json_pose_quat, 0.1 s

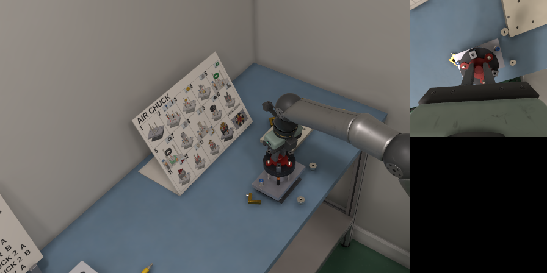R 630 148 140, 17 2 -98, 9 -100 -1, 20. Base. Camera -197 790 1256, 64 -31 -70, -51 -85 -9
{"arm": {"position": [0.630, 0.148, 0.140], "rotation": [0.007, -0.995, -0.045, -0.088], "gripper": 0.020}, "base": [0.000, 0.000, 0.000]}

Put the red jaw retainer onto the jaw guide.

{"arm": {"position": [0.630, 0.148, 0.139], "gripper": 0.030}}
